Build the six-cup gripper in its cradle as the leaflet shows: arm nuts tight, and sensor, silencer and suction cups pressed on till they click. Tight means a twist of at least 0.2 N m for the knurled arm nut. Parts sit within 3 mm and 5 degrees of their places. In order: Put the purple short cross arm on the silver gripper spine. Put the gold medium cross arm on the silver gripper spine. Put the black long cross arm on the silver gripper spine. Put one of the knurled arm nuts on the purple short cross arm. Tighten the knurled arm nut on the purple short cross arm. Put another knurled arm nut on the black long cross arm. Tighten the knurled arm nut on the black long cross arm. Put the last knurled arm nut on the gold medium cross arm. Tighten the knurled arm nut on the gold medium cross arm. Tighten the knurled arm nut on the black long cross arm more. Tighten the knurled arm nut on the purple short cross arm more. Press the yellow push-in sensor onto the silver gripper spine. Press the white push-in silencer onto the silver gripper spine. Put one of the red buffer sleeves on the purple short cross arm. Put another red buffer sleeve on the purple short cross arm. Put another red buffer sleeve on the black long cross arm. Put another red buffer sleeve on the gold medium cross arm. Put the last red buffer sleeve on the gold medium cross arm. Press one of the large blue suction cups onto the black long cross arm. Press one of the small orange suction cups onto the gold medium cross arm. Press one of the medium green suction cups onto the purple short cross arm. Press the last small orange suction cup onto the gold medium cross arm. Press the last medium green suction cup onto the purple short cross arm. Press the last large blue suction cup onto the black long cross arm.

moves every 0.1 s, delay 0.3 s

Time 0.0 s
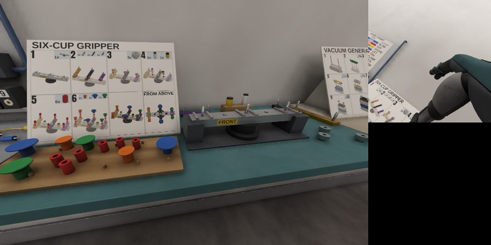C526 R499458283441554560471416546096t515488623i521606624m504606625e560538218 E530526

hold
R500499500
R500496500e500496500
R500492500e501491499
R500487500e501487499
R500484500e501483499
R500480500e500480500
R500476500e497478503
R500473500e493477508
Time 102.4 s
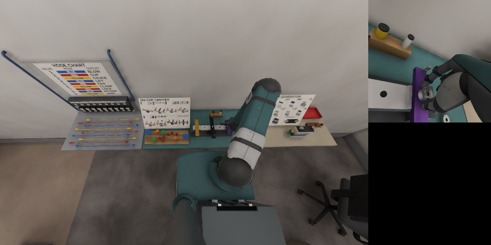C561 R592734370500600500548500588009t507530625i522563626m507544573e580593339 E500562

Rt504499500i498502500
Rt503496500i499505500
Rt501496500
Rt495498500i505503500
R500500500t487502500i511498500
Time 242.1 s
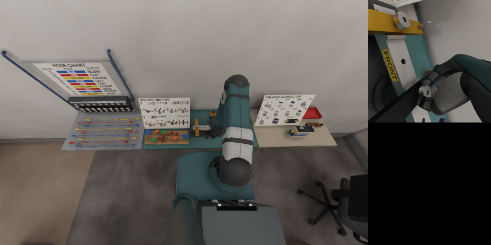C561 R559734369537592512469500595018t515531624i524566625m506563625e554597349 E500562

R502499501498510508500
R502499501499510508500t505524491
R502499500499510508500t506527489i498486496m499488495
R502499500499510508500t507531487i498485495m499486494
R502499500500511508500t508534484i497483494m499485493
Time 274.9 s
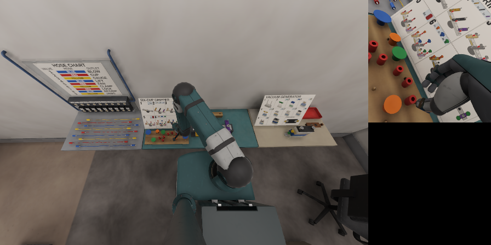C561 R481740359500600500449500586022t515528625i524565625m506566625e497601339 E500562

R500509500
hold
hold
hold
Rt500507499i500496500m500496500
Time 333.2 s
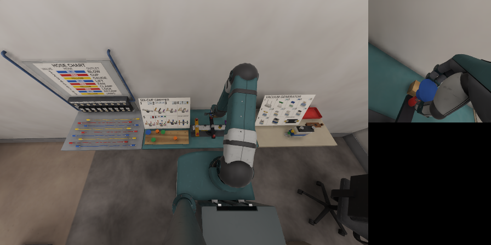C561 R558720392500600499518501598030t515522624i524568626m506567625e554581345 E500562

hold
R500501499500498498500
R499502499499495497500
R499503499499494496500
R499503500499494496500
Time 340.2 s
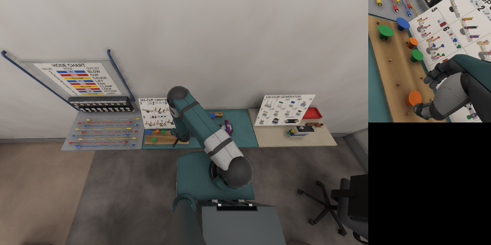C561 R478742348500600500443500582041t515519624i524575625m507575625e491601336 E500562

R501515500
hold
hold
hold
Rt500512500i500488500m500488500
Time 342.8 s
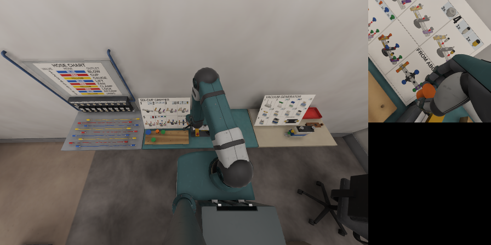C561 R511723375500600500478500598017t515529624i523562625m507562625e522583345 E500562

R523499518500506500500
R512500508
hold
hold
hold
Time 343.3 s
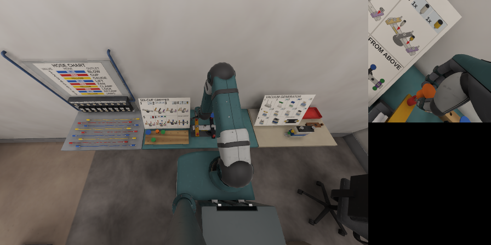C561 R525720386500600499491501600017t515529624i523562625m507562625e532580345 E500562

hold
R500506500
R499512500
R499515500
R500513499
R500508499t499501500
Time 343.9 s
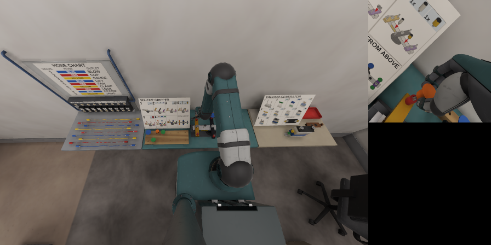C561 R525722386500600500491500600017t515529624i523562625m507562625e533583346 E500562

hold
hold
Rt500501500
hold
hold
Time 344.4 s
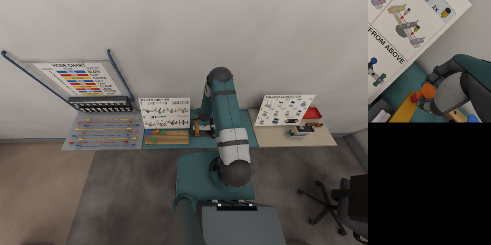C561 R525727386500600500491500600018t515529624i523562625m507562625e532586347 E500562

R500500500t500499500i500501500m500501500
Rt500497500i500503500m500503500
Rt500494500i500506500m500506500
Rt500492500i500509500m500510500
Rt501494500m500508500
Ri500505500
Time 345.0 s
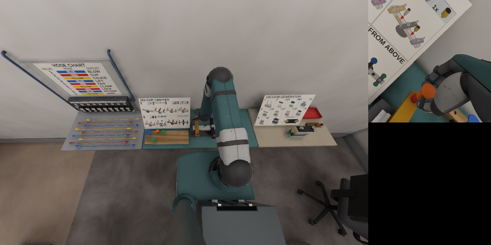C561 R525727386500600500491500600021t514527624i523564625m507564625e532586347 E500562

hold
hold
R500498500
R500486500
R500474500
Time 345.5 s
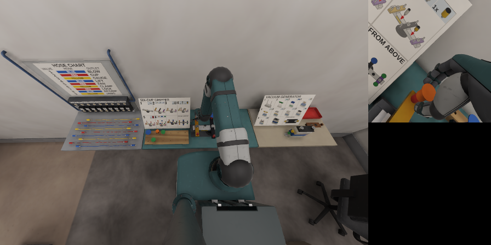C561 R525727386500600500491500600037t515521624i523573625m507573625e532586347 E500562

R501479495
R502492489
R502500487
R501504487
R500507491
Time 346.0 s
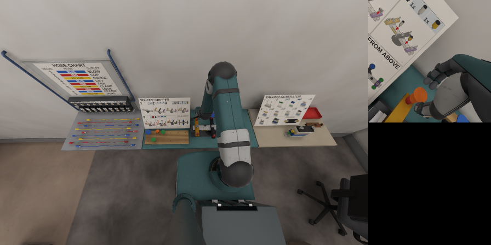C561 R525719384500600500491500600037t515521624i523573625m507573625e533579345 E500562

R500509497
R500509500
R500507500
R501510499
R501512499i501502501
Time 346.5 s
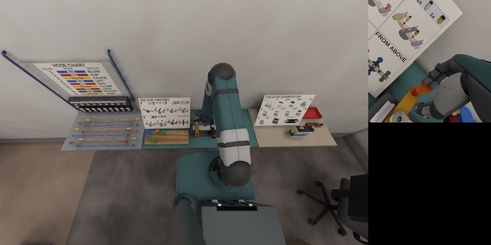C561 R525722380500600500491500600036t515521624i523572625m507572625e533581346 E500562

R501512499
Rm500503502
Ri501504502
Rm500504503
R500509498t500494500i501512502m500511503
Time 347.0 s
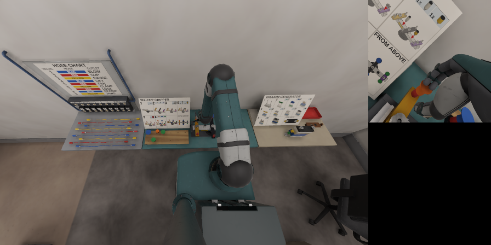C561 R525722381499600503491497600035t515521624i523570624m507571624e532582347 E500562

R498499497497499499500i501514501m499513502
R493488497498498500500i501515501m499514502
R476486496499495500500i500505500m500507500
R460491490500491501500i500497499m501498499
R450502487501489501500m501495499
R447511487501489502500i500496499
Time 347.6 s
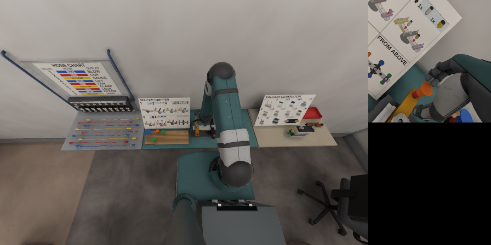C561 R521718379499600501487499599054t515515624i524585626m506584626e529578344 E500562

R447516488501489502500i500498500
R447517487501489502500
R447518486501489502500
R447518486501489502500
R447518487501489503500
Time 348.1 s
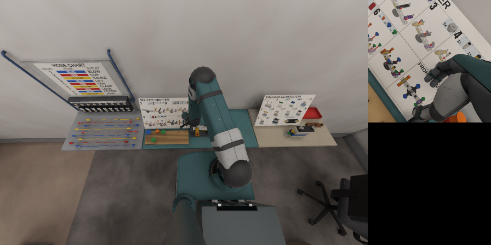C561 R494724372496600502467496594050t515514624i524579625m507580625e510584341 E500562

R447518487501490503500
R448518486501490503500
R450518486501491503500
R456516488500492502500
R465513491500494502500
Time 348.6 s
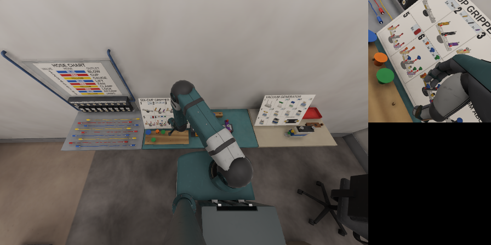C561 R466734366492600503449493586050t515514624i524579625m507580625e493596335 E500562

R480507494
R493502497500499501500
hold
hold
R499514500
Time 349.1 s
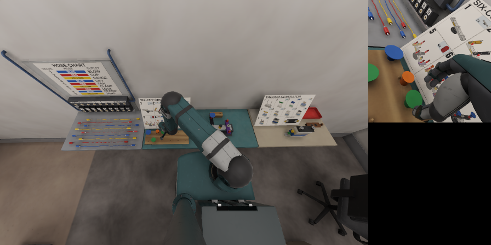C561 R451739362489599503442492581050t515514624i524579625m507580625e485602330 E500562

R499527500
R499529500
R498524500
R499514500
R500505500
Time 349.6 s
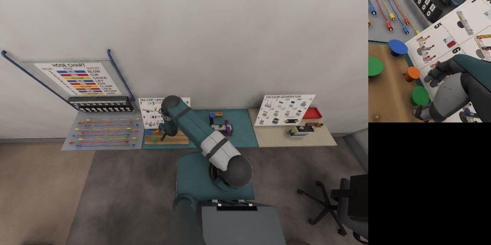C561 R451748362489599502442492581050t515514624i524579625m507580625e484611330 E500562

hold
hold
Rt500505500i500494500m500494500
Rt500511500i500488500m500488500
Rt500511500i500488500m500488500
Rt500510500i500488500m500487500
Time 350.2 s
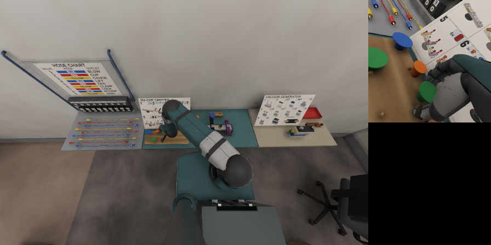C561 R450752362489599502442492581049t515515624i524579625m507579625e484615330 E500562

Rt500510500i500495500m500494500
Rt500505500i500495500m500494500
Rt500500499i499499499m500500499
hold
hold
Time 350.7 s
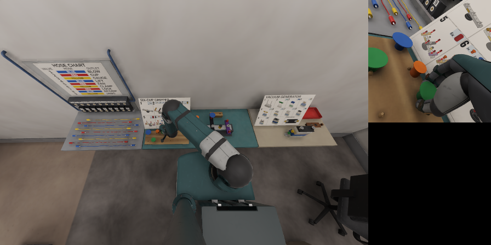C561 R450752362489599502442492581021t515528625i524565626m507563626e484615330 E500562

Rt501502500i500497500m500498500
R501497500
R504487500
R510475501500501500500t500502500
R524468502500504500500
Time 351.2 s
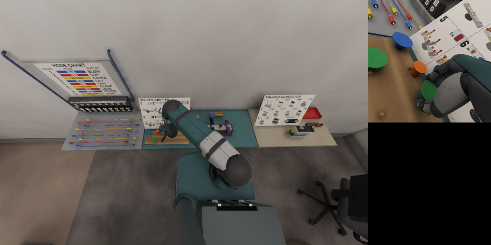C561 R450752362489599502442492581020t515527624i524563625m507562625e484615330 E500562

R537468503500507500500
R545475503500509500500
R550481503500510500500
R552485502500511500500
R553487502500511499500
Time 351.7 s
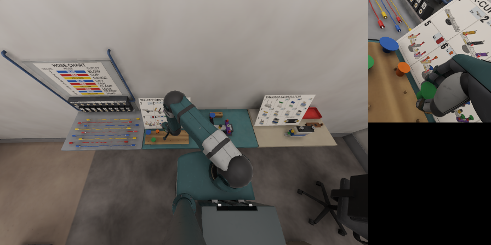C561 R462738363489599504448491585020t515527624i524563625m507562625e491599335 E500562

R554489502500512499500
R555490502500513500500
R555490503500513500500
R555490504500514499500
R555490505500514499500
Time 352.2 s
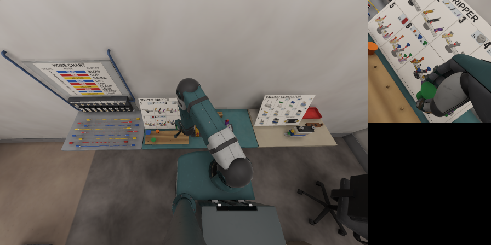C561 R490730364490599506467491594020t515527624i524563625m507562625e507592343 E500562

R554489506500514499500
R554489508500515500500
R554490509500515500500
R555490510500515499500
R555490511500514499500
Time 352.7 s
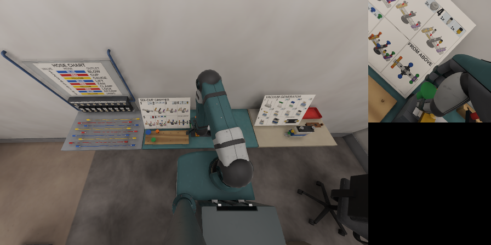C561 R518724366492599508492491599019t515527624i524563625m507562625e529587347 E500562

R554489512500514499500
R553489513500514500500
R553490513500513500500
R554492513500512499500
R554495513500512499500
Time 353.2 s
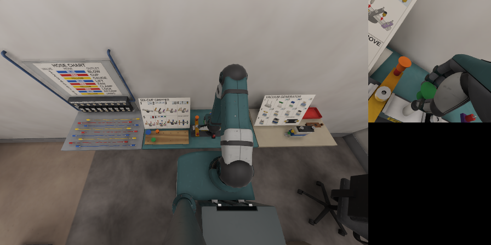C561 R546719372494599510520491598019t515528624i524563625m507562625e550581345 E500562

R555498512500512500500
R555501511500511500500
R553505510500510500500
R545510508500508500500
R535512505500506500500
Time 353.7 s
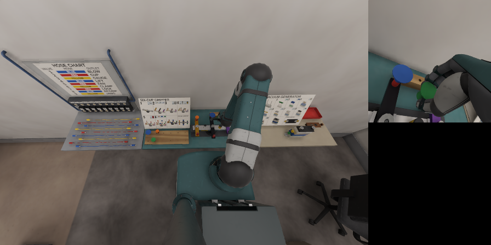C561 R575716379497599511541491591019t515528624i524563625m507562625e568579340 E500562

R520508502500503499500
hold
hold
hold
R501507500
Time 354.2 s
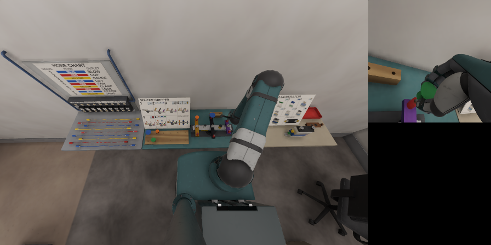C561 R592720382498599511551492585019t515528624i524563625m507562625e576584338 E500562

R500513500
R499515500
R500513500
R500508500
hold
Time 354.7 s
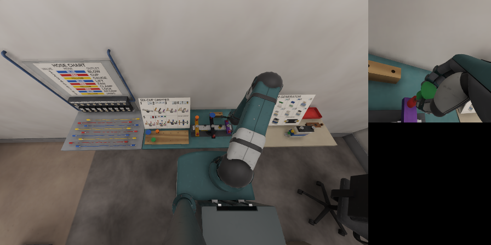C561 R592724382498599511551491585020t515527624i524563625m507562625e576588340 E500562

hold
hold
Rt500501500i500499500m500499500
Rt500501500i500499500m500499500
Rt500498500i500502500m500502500
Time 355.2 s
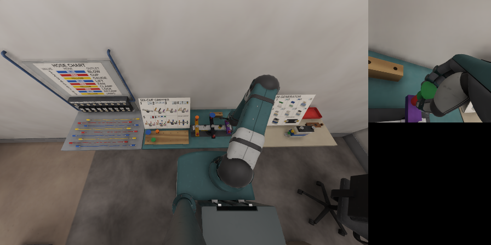C561 R592727382498599511551491585020t515527624i524563625m507562625e577590340 E500562

Rt500496500i500504500m500505500
Rt500489500i500512500m500514500
Rt500489500i500513500m500514500
Rt500494500
Ri500504500m500503500
hold
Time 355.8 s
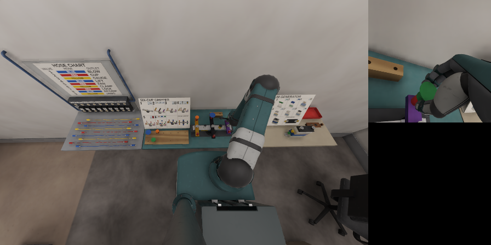C561 R592727382498599511551491585036t515520625i524571626m507571625e577590340 E500562

hold
R500491499
R499475497498499500500
R497473495495496499500
R495486493491493498500
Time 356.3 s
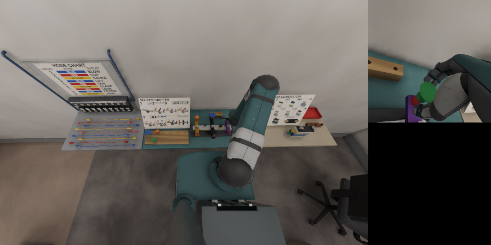C561 R592725382499599511551491585046t515516625i524578626m507577625e576588340 E500562

R494499492492493499500
R494504489
R495507489498499500500
R497509494
R499509499500500500500
